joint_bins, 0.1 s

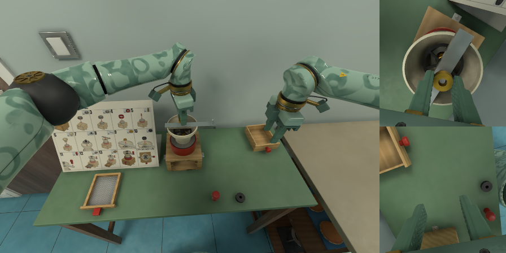R joints 93 60 -94 107 -123 103 107, 443 -304 1040, -1 1 -100, -100 3 1, 46. L joints 93 3 -92 64 -123 106 -49, 526 -6 1049, -1 0 -100, 97 24 -1, 24. Torso joints 402. Base. Camera 125 -6 1438, 68 -5 -73, -7 -100 0

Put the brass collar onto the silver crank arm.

128 128 128 128 128 128 128 106 127 128 128 127 128 127 128 35 128 128 128 128
